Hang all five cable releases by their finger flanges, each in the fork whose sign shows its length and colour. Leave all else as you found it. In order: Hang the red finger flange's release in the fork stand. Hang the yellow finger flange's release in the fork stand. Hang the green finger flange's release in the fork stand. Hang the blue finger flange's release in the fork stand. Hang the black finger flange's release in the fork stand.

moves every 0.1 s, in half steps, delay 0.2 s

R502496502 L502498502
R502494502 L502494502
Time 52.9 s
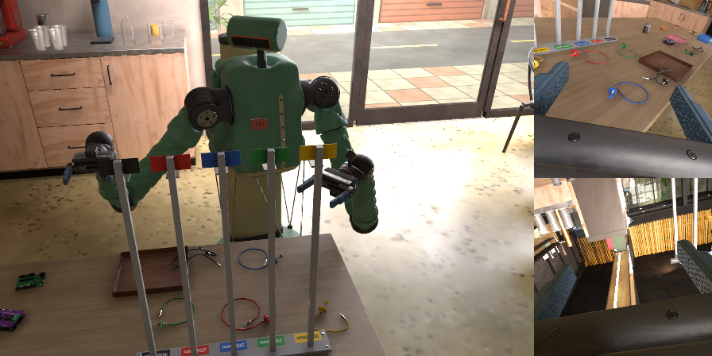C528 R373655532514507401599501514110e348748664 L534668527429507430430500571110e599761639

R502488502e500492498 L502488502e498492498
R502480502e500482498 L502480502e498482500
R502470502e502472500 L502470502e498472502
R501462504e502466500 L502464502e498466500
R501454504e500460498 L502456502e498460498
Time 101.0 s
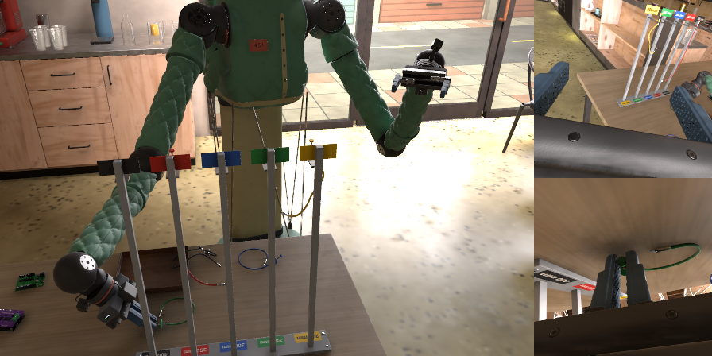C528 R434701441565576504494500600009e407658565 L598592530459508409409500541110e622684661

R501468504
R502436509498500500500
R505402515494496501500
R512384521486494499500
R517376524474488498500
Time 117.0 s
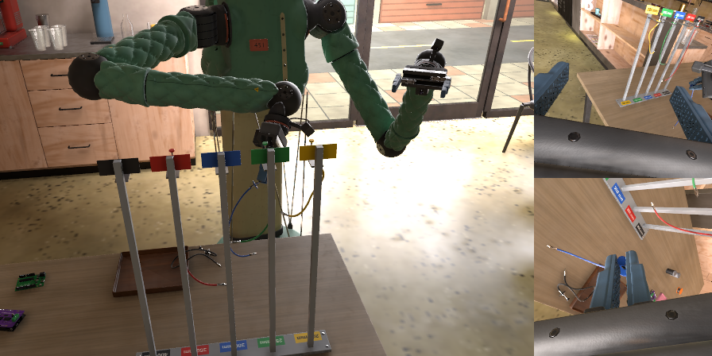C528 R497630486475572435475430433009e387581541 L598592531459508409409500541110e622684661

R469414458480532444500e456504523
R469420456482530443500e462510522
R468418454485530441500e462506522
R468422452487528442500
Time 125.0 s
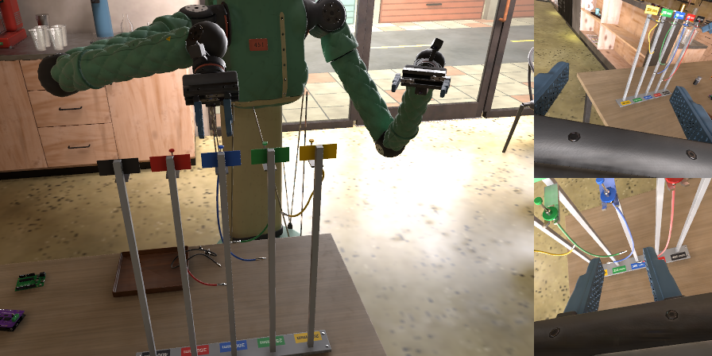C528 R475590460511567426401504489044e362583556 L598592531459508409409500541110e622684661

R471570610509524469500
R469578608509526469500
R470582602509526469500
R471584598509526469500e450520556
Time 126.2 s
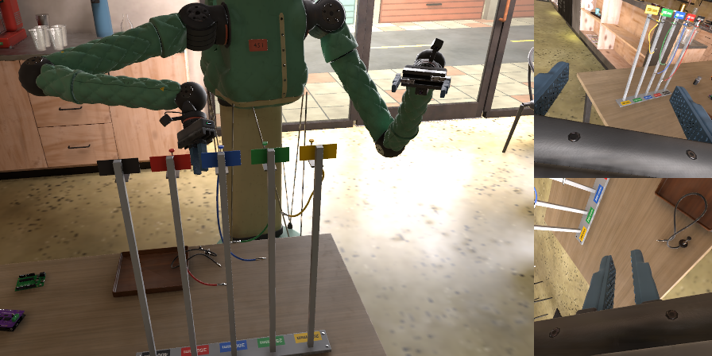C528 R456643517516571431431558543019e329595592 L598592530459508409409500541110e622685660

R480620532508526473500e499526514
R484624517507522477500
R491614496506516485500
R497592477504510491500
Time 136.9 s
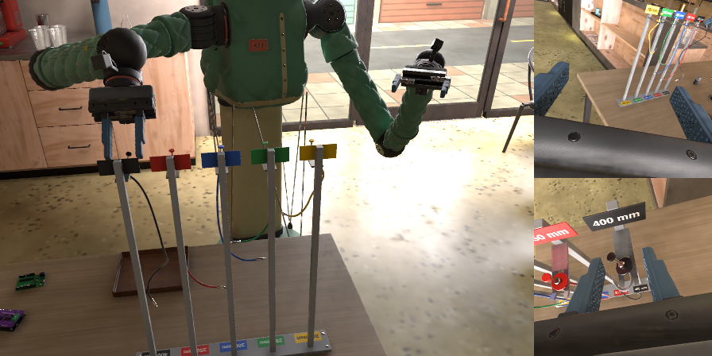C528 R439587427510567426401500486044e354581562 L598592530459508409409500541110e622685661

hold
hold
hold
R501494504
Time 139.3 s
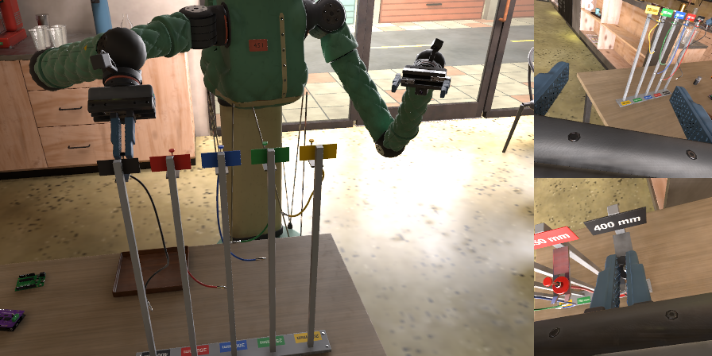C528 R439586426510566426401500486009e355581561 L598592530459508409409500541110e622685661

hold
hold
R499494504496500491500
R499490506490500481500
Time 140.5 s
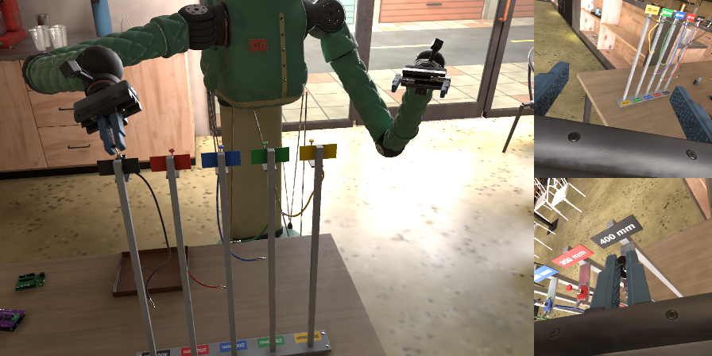C528 R435582427533539414410540484009e343586573 L598592530459508409409500541110e622685661

R483494511479502456500
R483496511481502459500e494548519
R486498509483504465500e504556511
R492498508487504475500e512558503
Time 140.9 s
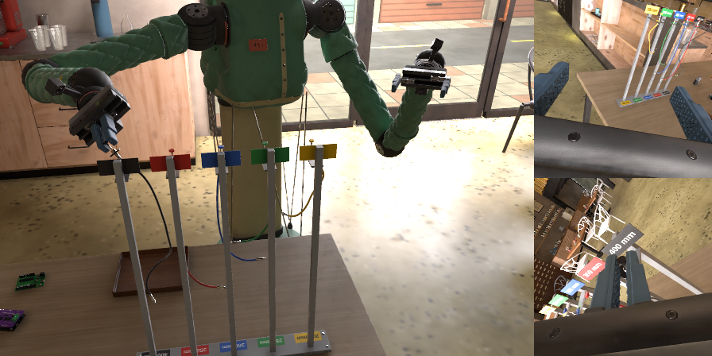C528 R431581429540515410426564478009e337593580 L598592530459508409409500541110e622684661

Re513538495
R503496503498502502500
R510492500504500517500
R516496500510500529500
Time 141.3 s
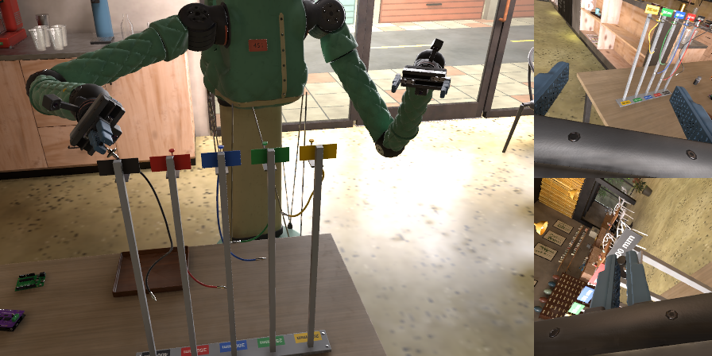C528 R430582430540503408436572474009e337602583 L597592530459508409409500541110e622685661

R519496498514500538500
R523500497515500542500
R521502497516500545500
R519506496516500545500
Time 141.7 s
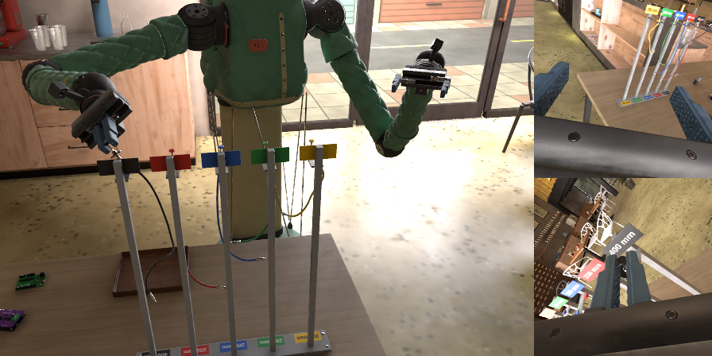C528 R433582429538517409422558479009e337594580 L598592530459508409409500541110e622685661

R517506498515500542500
R518506500515500540500
R514506501514500536500
R512504501511502531500e535484463
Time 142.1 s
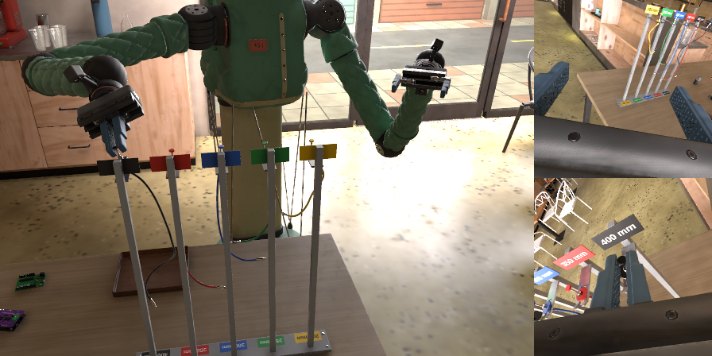C528 R436584427530537412407534483009e341587574 L598592530459508409409500541110e622685660

R508504502508502527500
R506502501507500522500
R503504503506500518500
R504500501505500513535
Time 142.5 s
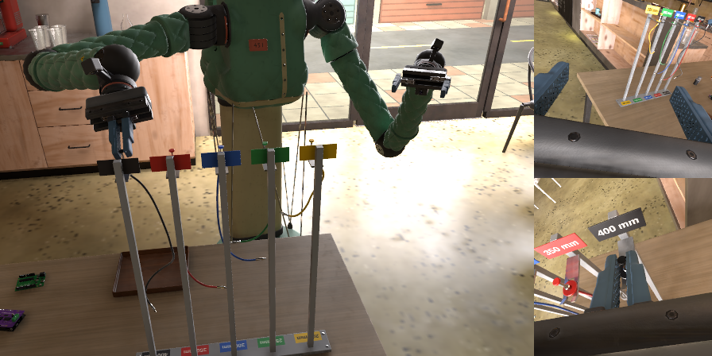C528 R438586427520549415402515486009e346583569 L598592530459508409409500541110e622684661

R503498503
hold
R501496504
hold
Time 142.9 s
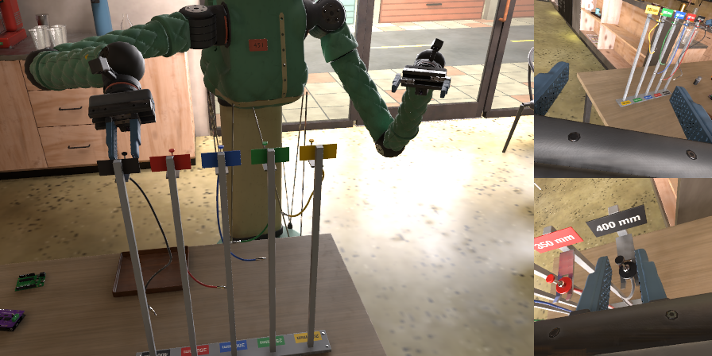C528 R439587427516553417401507486038e348582567 L598592530459508409409500541110e622684661

hold
hold
hold
hold
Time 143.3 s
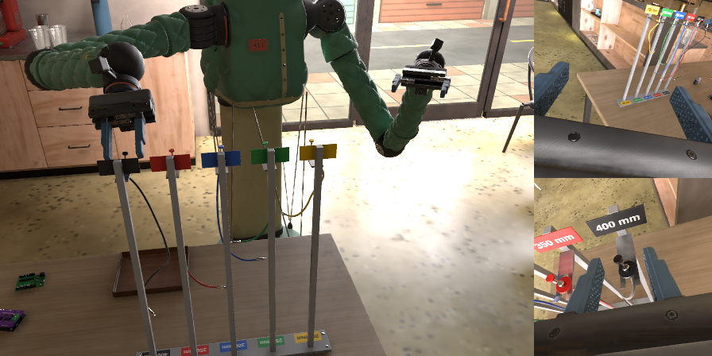C528 R439587427516553417401508486044e348582567 L598592530459508409409500541110e622684661

hold
hold
hold
hold
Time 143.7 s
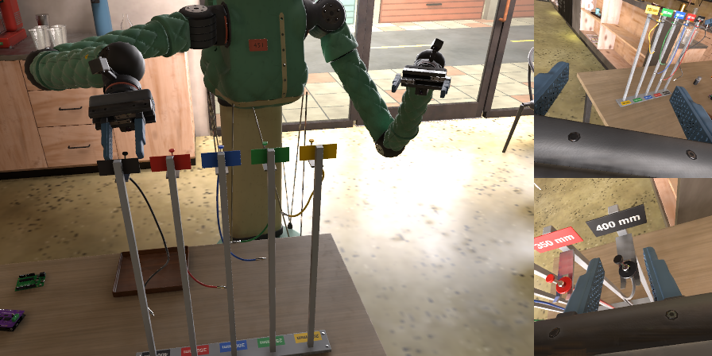C528 R439587427516553417401508486044e348582567 L598592530459508409409500541110e622684661

hold
R498496528
R495494556
R489490586502500502500
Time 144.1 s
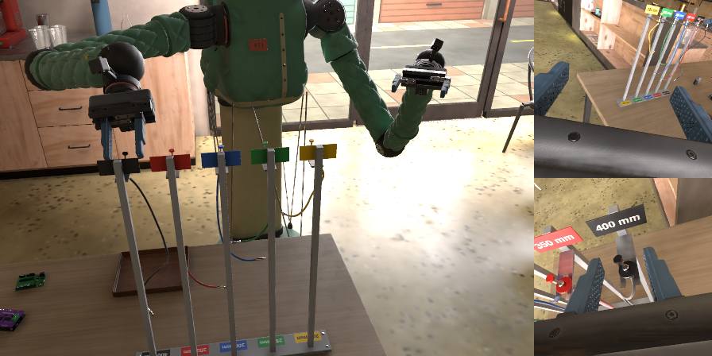C528 R439587427516553417401508486044e348582567 L598592530459508409409500541110e622684661

R488488604505498505500e457488544
R486486616510496509500e459482544
R486486614514494509500e461484544
R489486602514494509500e472484534
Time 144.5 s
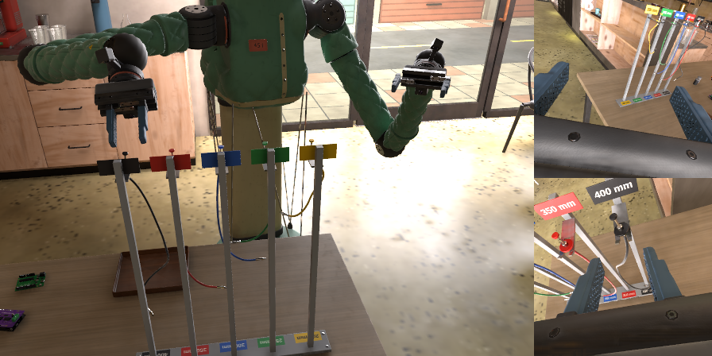C528 R436586445515555418401505485044e340581575 L597592531459508409409500541110e622685661

R490486590512494509500
R494486570509496506500
R496488552507498504500
R497492530
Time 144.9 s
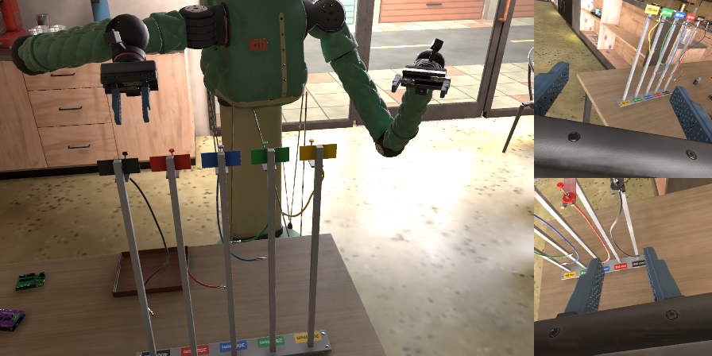C528 R433583464515562423402501482044e332577585 L598592530459508409409500541110e622685661

hold
hold
hold
hold
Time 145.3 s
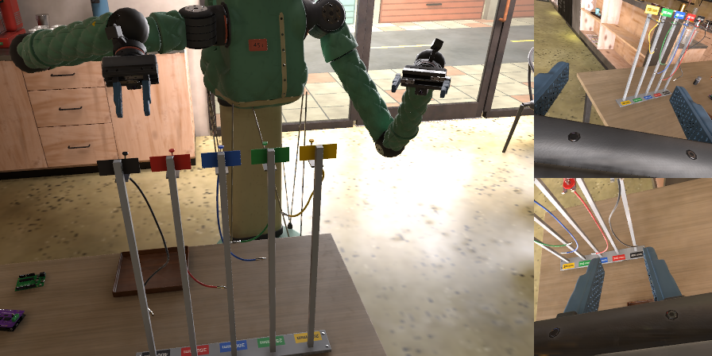C528 R432583469514564425402500482044e329576588 L597592530459508409409500541110e622685660

hold
hold
hold
hold
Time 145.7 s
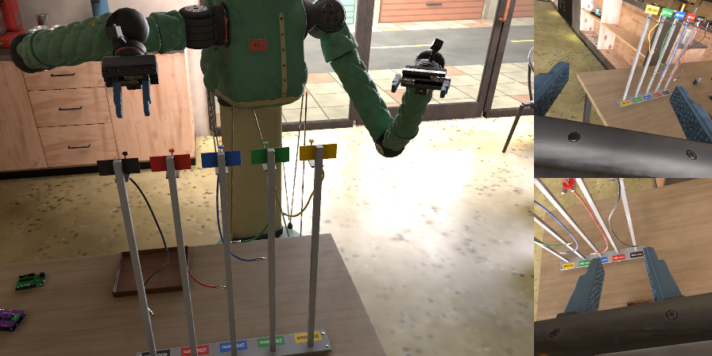C528 R432583469514565425402500482044e329576588 L597592530459508409409500541110e622685660

hold
hold
hold
hold
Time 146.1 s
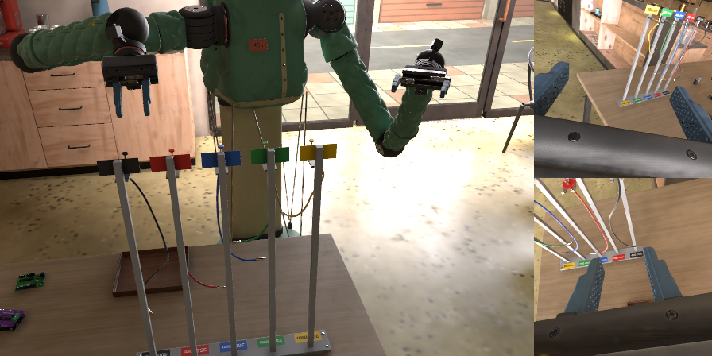C528 R432583469514565425402500482044e329576588 L597592530459508409409500541110e622685660

done
